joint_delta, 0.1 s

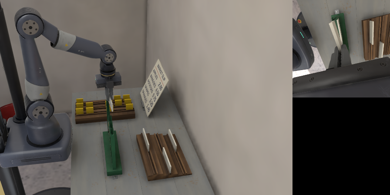R joints -12 8 108 0 64 96, 366 64 294, 0 0 -100, 99 10 0, 5. Torso joints 533. Base. Camera 295 -1202 1135, 16 82 -55, 98 -18 2

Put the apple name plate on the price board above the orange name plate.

R495494506499504560495 B500500500
